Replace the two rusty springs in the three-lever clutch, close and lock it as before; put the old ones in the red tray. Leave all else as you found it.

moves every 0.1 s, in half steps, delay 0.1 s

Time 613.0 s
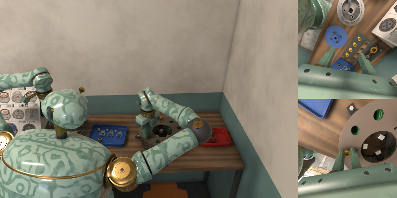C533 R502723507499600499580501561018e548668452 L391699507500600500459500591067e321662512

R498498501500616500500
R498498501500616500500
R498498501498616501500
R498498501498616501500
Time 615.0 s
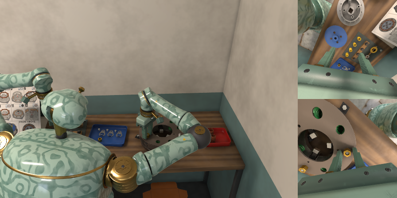C533 R501723507499600499449499414030e550677455 L390699507500600500459500591067e321662512

R499498498500376500500e498478494
R499498498500376500500
R500498500500376500500
R500500500500376500500
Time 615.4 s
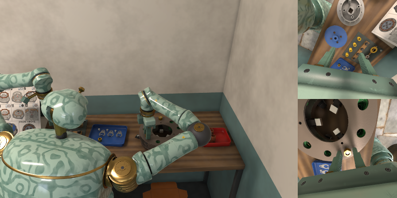C533 R501723507499600498536499407030e549673454 L390699507500600500459500591067e321662512

R500500500501376502500
R501498497501376502500
R501498497502376499500
R499498498502376499500
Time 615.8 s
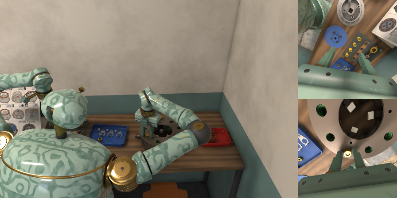C533 R501723507499600498595500470030e549671453 L390699507500600500459500591067e321662512

R497498499500376500500
R500498500500376500500e495484497
R500500500500376500500
R499498498501376502500
